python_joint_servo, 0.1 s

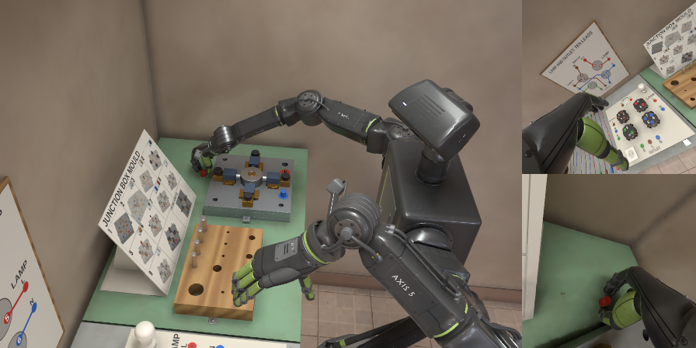R joints 87 42 -120 53 -112 44 -108, 646 -457 22, 0 -1 -100, 78 -63 1, 31, tips 15 24 124, 24 70 125, 7 70 125, -10 40 66, -21 39 60. L joints 13 114 30 103 112 -89 24, 353 389 471, 0 0 -100, -100 0 0, 96, tips 15 12 123, 21 -106 124, 4 -106 125, -13 -107 122, -28 -104 102. Torso joints 425. Base. Camera 349 936 1173, 5 -77 -63, -100 -9 3
right.servo_j([1.522, 0.726, -2.096, 0.926, -1.949, 0.760, -1.890])
right.gripper.move(0.031)
right.move_thumb(0.015, 0.024, 0.124)
right.move_index(0.024, 0.070, 0.125)
right.move_middle(0.007, 0.070, 0.125)
right.move_ring(-0.010, 0.040, 0.066)
right.move_little(-0.021, 0.039, 0.060)
left.servo_j([0.223, 1.982, 0.524, 1.803, 1.949, -1.549, 0.419])
left.gripper.move(0.096)
left.move_thumb(0.015, 0.012, 0.123)
left.move_index(0.021, -0.106, 0.124)
left.move_middle(0.004, -0.106, 0.125)
left.move_ring(-0.013, -0.107, 0.122)
left.move_little(-0.028, -0.104, 0.102)
torso.move(0.425)
base.move(0.000, 0.000, 0.000)

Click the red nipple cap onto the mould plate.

right.gripper.move(0.024)
right.move_thumb(0.015, 0.029, 0.124)
right.move_index(0.024, 0.065, 0.125)
right.move_middle(0.007, 0.065, 0.125)
right.move_ring(-0.010, 0.040, 0.065)
